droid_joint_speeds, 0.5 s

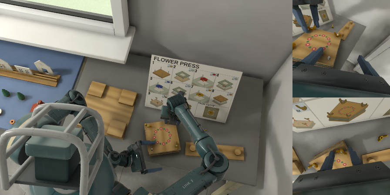R joints 79 22 -99 82 82 -76 -145, 491 -83 64, -1 0 -100, 45 -89 0, 45. L joints 48 15 -109 116 -22 -70 -97, 318 -112 60, 67 -58 -46, -67 -75 -3, 110. Torso joints 392. Base. Camera 24 -275 1358, 35 25 -90, 59 -81 0

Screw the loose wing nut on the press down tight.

[-0.02, 0.00, 0.02, 0.00, -0.03, -0.01, -0.04, 0.91, 0.00, 0.00, 0.00, 0.00, 0.00, 0.00, 0.00, 0.00, 0.002, 0.000, 0.000, 0.000]
